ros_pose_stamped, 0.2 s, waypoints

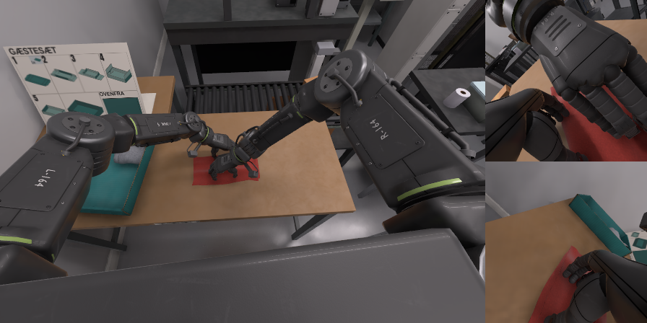R 438 19 815, 0 1 -100, 3 100 1, 56, tips 13 5 105, 18 74 105, 4 74 105, -11 74 102, -23 75 92. L 523 13 815, -1 -2 -100, 3 100 -2, 56, tips 12 -4 105, 17 -73 106, 3 -74 105, -11 -74 102, -23 -75 92. Base. Head -7 60. Camera 121 -7 1471, 49 -6 -87, -12 -99 0
right_pose: {position: {x: 0.4377, y: 0.0187, z: 0.8149}, orientation: {x: -0.017, y: -1.000, z: -0.003, w: 0.002}}
right_gripper: {position: 0.0564}
right_thumb: {thumb_x: 0.0127, thumb_y: 0.0047, thumb_z: 0.1048}
right_index: {index_x: 0.0180, index_y: 0.0739, index_z: 0.1055}
right_middle: {middle_x: 0.0036, middle_y: 0.0736, middle_z: 0.1054}
right_ring: {ring_x: -0.0108, ring_y: 0.0737, ring_z: 0.1023}
right_little: {little_x: -0.0228, little_y: 0.0746, little_z: 0.0918}
left_pose: {position: {x: 0.5228, y: 0.0135, z: 0.8155}, orientation: {x: -0.017, y: -1.000, z: 0.008, w: 0.003}}
left_gripper: {position: 0.0564}
left_thumb: {thumb_x: 0.0124, thumb_y: -0.0045, thumb_z: 0.1048}
left_index: {index_x: 0.0173, index_y: -0.0733, index_z: 0.1056}
left_middle: {middle_x: 0.0034, middle_y: -0.0736, middle_z: 0.1051}
left_ring: {ring_x: -0.0106, ring_y: -0.0738, ring_z: 0.1023}
left_little: {little_x: -0.0230, little_y: -0.0747, little_z: 0.0918}
base: {forward: 0.0000, left: 0.0000, turn_left: 0.000}
head: {pan: -0.119, tilt: 1.050}

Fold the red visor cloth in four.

right_pose: {position: {x: 0.4377, y: 0.0189, z: 0.8103}, orientation: {x: -0.017, y: -1.000, z: -0.004, w: 0.001}}
right_gripper: {position: 0.0562}
right_thumb: {thumb_x: 0.0128, thumb_y: 0.0048, thumb_z: 0.1048}
right_index: {index_x: 0.0172, index_y: 0.0737, index_z: 0.1047}
right_middle: {middle_x: 0.0037, middle_y: 0.0734, middle_z: 0.1054}
right_ring: {ring_x: -0.0108, ring_y: 0.0739, ring_z: 0.1023}
right_little: {little_x: -0.0230, little_y: 0.0760, little_z: 0.0919}
left_pose: {position: {x: 0.5231, y: 0.0134, z: 0.8106}, orientation: {x: -0.017, y: -1.000, z: 0.007, w: 0.003}}
left_gripper: {position: 0.0463}
left_thumb: {thumb_x: 0.0129, thumb_y: -0.0150, thumb_z: 0.1048}
left_index: {index_x: 0.0173, index_y: -0.0683, index_z: 0.1056}
left_middle: {middle_x: 0.0034, middle_y: -0.0706, middle_z: 0.1051}
left_ring: {ring_x: -0.0106, ring_y: -0.0688, ring_z: 0.1023}
left_little: {little_x: -0.0230, little_y: -0.0700, little_z: 0.0919}
base: {forward: 0.0000, left: -0.0002, turn_left: 0.000}
